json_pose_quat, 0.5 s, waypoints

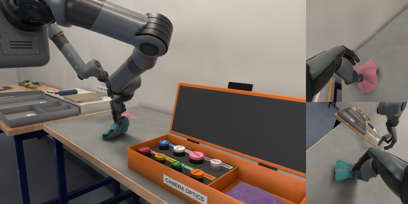R 445 -4 87, 2 5 -100, 21 98 5, 0, tips 16 34 124, 24 49 125, 6 49 124, -14 43 56. L 628 245 127, 15 -2 -99, -98 11 -15, 42, tips 17 -18 123, 26 -76 124, 6 -76 125, -13 -40 67. Camera -159 -885 397, 67 71 -21, 73 -68 0
{"right": {"position": [0.445, -0.004, 0.087], "rotation": [0.006, 0.107, 0.994, 0.026], "gripper": 0.000, "thumb": [0.016, 0.034, 0.124], "index": [0.024, 0.049, 0.125], "middle": [0.006, 0.049, 0.124], "ring": [-0.014, 0.043, 0.056]}, "left": {"position": [0.628, 0.245, 0.127], "rotation": [0.047, -0.664, 0.744, -0.057], "gripper": 0.042, "thumb": [0.017, -0.018, 0.123], "index": [0.026, -0.076, 0.124], "middle": [0.006, -0.076, 0.125], "ring": [-0.013, -0.040, 0.067]}}

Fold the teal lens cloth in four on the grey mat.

{"right": {"position": [0.445, 0.002, 0.129], "rotation": [0.006, 0.116, 0.993, 0.025], "thumb": [0.019, 0.055, 0.117], "index": [0.023, 0.040, 0.121], "middle": [0.006, 0.043, 0.120], "ring": [-0.013, 0.042, 0.057]}, "left": {"rotation": [0.046, -0.659, 0.748, -0.056], "gripper": 0.041, "middle": [0.006, -0.076, 0.124], "ring": [-0.013, -0.041, 0.067]}}
